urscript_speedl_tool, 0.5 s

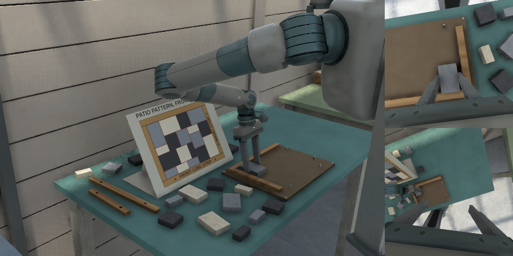R 496 269 1553, 0 100 0, 94 0 35, 128. L 233 713 1381, 15 98 -14, -68 0 -73, 57. Base. Camera 1628, 0 38 93, 100 -1 0

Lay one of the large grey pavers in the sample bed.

speedl(in_tool([0.000, 0.000, 0.000, 0.00, 0.00, 0.00]), a=5) # right
rq_move(0) # right
speedl(in_tool([-0.001, -0.001, 0.002, 0.00, 0.00, 0.00]), a=5) # left
rq_move(112) # left
set_base([0.000, 0.000, 0.000])
